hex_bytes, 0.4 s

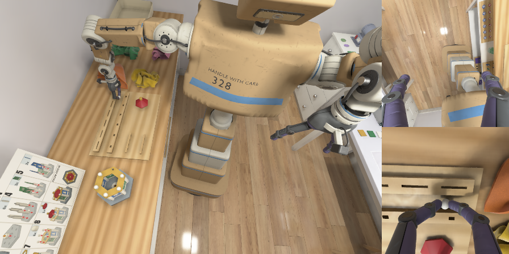R -378 934 741, 0 100 1, 7 -1 100, 9, tips 0 -14 146, 0 12 146. L 349 439 216, 0 100 0, -97 0 23, 126, tips 0 75 146, 0 -74 147. Base. Camera 972, 7 86 50, 100 -8 0

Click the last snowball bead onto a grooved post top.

70A44C61C800800800FFF8008147FD8008008008007FB803800800800000800800800800800800800800800
